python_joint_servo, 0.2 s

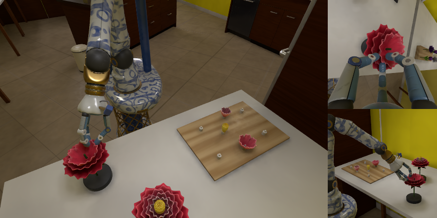R joints -34 5 -53 126 -22 15 97, 506 -180 168, 52 -34 -78, -17 -94 30, 18, tips 0 -16 147, 15 9 147, -15 9 147. Torso joints 497. Base. Camera 902 -59 619, -69 22 -69, 33 94 -3
arm.servo_j([-0.590, 0.092, -0.919, 2.195, -0.391, 0.263, 1.695])
arm.gripper.move(0.018)
arm.move_thumb(0.000, -0.016, 0.147)
arm.move_index(0.015, 0.009, 0.147)
arm.move_middle(-0.015, 0.009, 0.147)
torso.move(0.497)
base.move(0.000, 0.000, 0.000)

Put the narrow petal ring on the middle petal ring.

arm.servo_j([-0.694, -0.009, -0.962, 2.202, -0.577, 0.356, 1.855])
arm.move_thumb(0.000, -0.017, 0.147)
arm.move_middle(-0.015, 0.009, 0.146)
